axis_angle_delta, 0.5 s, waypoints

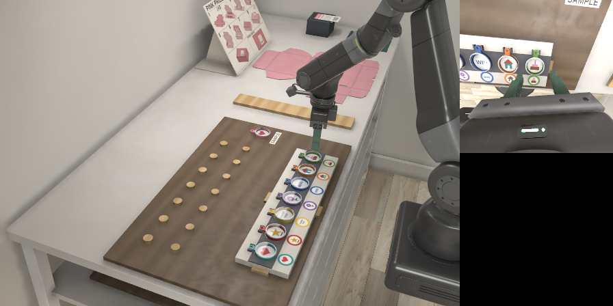R 432 -234 96, 0 0 -100, 15 -99 0, 56. Base. Camera 223 1006 886, 30 -77 -56, -93 -37 2

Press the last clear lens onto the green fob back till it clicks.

position: -1.7 -4.9 8.0; rotation: 0.73 0.66 -0.17 0.1; gripper: 8.4
base: 0.0 0.0 0.0
